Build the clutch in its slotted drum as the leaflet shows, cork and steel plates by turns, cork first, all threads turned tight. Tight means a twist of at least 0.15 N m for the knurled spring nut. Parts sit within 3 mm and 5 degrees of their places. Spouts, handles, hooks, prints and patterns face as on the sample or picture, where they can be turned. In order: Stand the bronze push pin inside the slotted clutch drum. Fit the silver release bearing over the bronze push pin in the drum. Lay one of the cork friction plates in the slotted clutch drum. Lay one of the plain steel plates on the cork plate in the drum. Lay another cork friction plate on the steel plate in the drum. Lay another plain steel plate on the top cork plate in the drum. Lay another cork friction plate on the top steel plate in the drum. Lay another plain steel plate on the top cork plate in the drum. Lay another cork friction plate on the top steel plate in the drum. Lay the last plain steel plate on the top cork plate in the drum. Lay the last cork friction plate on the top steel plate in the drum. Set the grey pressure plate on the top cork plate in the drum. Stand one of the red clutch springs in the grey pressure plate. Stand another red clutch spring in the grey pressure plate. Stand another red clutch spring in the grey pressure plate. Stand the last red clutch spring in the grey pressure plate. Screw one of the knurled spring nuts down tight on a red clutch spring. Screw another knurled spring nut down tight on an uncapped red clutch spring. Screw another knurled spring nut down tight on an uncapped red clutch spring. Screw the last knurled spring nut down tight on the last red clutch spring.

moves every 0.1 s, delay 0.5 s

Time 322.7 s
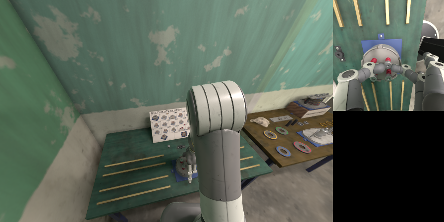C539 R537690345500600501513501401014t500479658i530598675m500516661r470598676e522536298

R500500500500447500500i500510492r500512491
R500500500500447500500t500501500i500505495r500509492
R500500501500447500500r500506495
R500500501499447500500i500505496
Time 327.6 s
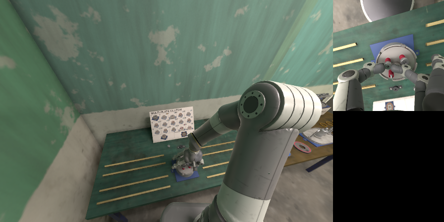C539 R537691345500600500402500517012t500480658i530613666m500516660r470612666e553536299

R501500500500551500500t500512493i500498501m500480488r500498502
R501500500500551500500
R501500500500550500500t500513492i500497501m500479487r500497502
R501500499500550499500t500514492i500498501r500499500
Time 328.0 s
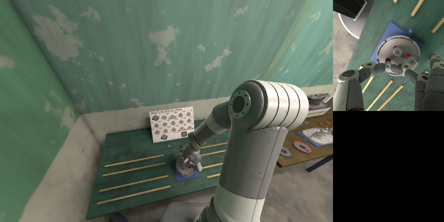C539 R537691345500600500442500582012t500480658i530609669m500516660r470610668e547535300

R501500499500551499500m500478486
R501500499500551500500t500515492i500498501m500477486r500498501
R501500499500551500500
R501500499500550500500t500515491i500498502m500476484r500496502
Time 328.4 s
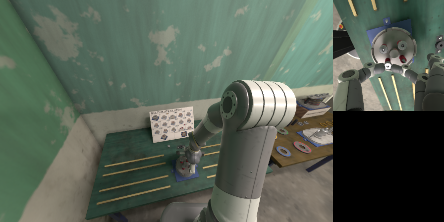C539 R537691346500600500516500599012t500480658i530606670m500516660r470608670e542535300

R500500499500550499500
R500500499500550499500t500516490i500498502m500475483r500497501e489500499
R500500499500551500500
R500500499500551500500t500517489m500473481r500498501
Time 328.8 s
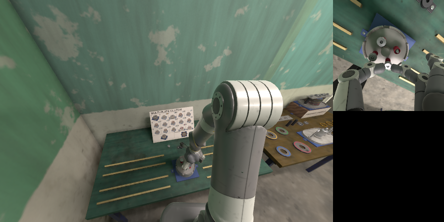C539 R538691345500600500581500559012t500480658i530604671m500516660r470606671e536535300

R500500499500550499500
R499500499500550499500t500518489i500499500m500472481r500498501
R499500499500549500500
R500500500499537500500t500519488i500498501m500471479r500497502
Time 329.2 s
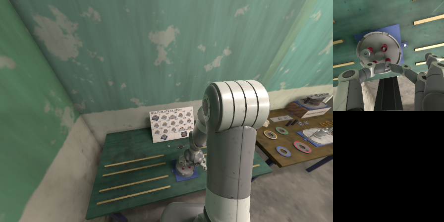C539 R538691345500600500599500485012t500480658i530602673m500516661r470601673e531535299

R500500500499523500500i500496501
R500500500500511500500t500520487i500496502m500470478r500497502
hold
hold
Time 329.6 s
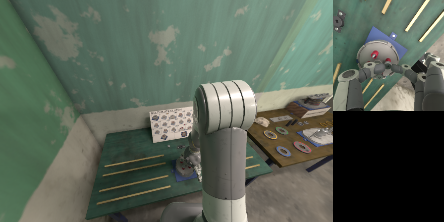C539 R538691345500600501560500420012t500480658i530601674m500516661r470600674e525535299

R500500500500512500500i500498501r500498500
R500500500500524500500
R500500500500528500500
R500500500500527500500
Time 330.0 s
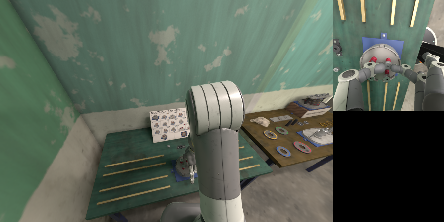C539 R538691345500600500524500403012t500480659i530597675m500516661r470597675e521536299

R500500500499524500500
R500500500499520500500
R500500500500512500500
hold
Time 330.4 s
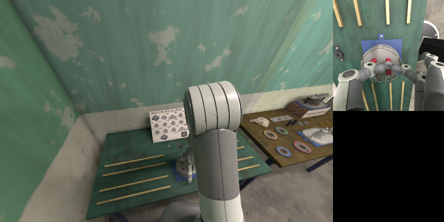C539 R537691345500600501507501400012t500480659i530595676m500516661r470594676e520536299

hold
R500500500500510500500e487504500
R500500500500520500500e476507501
R499500500500522500500e475508501
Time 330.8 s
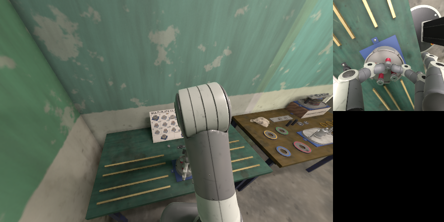C539 R537691345500600500470500405012t500480659i530595676m500516661r470594676e515537299

R499500501500519500500e478508500
R500500500500512500500
hold
hold
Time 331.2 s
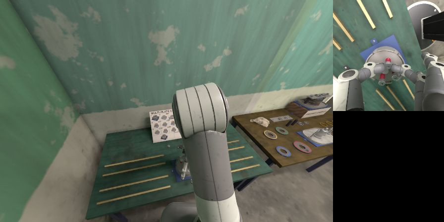C539 R537691345500600500464500407012t500480659i530595676m500516661r470594676e513538299

Rt500516490m500476484
Rt500506497m500491496
Rt500499500m500501500
Rt500498500m500502500
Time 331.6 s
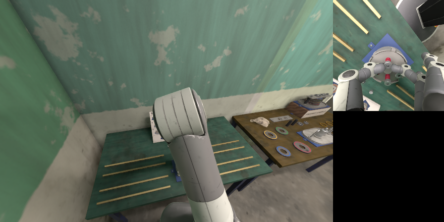C539 R537691345500600501442500419012t500480659i530595676m500516661r470594676e505541299

Rt500496500m500504500
Rt500494500i500504498m500506500r500504498
Rt500496499i500516491r500515493
Rt500498499i500522487r500522488
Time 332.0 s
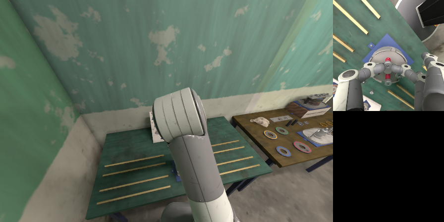C539 R537691345500600500441500419012t500480659i530595676m500515661r470594676e505541298

Rt500500499i500519488m500502499r500519488
Ri500515489m500501499r500515489
R500498501t500501500i500509493r500510492
R500490501500498500500i500506495r500507494e494498491
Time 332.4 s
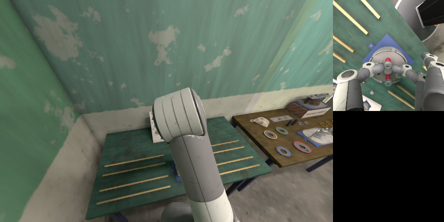C539 R537691345500600500441500419019t500477659i530595676m500519661r470595676e505541299

R498482501500494500500i500503497r500504497e491497484
R493484503500483500500e490498485
R490490506500473500500i500503497r500501499e497498491
R489496508499467499500i500503497e505496497
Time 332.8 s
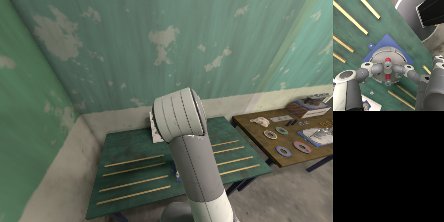C539 R537691345500600500441500419024t500475658i530618663m500522660r470617663e505541299

R488498509500465500500i500503497e510496500
R488499509500465500500i500503497e510497502
R488500508500466500500i500503497r500503497e509497502
R488500508500466500500i500503497r500503497
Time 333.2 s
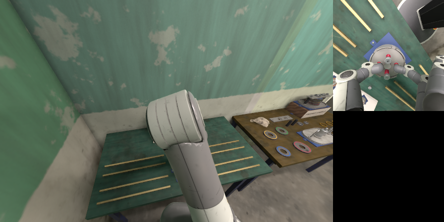C539 R536685346500600501452500412023t500476658i530621660m500522660r470625657e502539294

R488500508500465500500
R488500509500465501500i500503497r500503497
R489501509500466501500i500507494r500503497
R490502509500466500500i500507494r500503497
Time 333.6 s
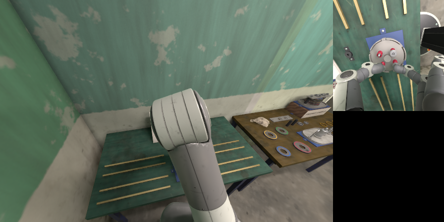C539 R531684349500600500502500400023t500476658i530620662m500522660r470620661e505538293

R490502510500465500500r500503497
R491502510500465500500r500503497
R492503511500465501500
R492504510500466501500r500505496
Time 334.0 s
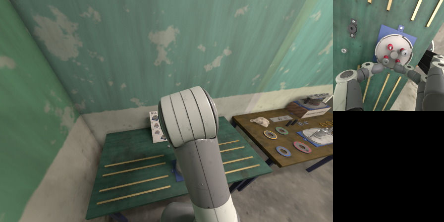C539 R525684353500600500553500415023t500476658i530618663m500522660r470619662e508537294

R493504511500466500500
R493504512500465500500
R494505512500465501500r500505496
R495505512500466501500r500505496
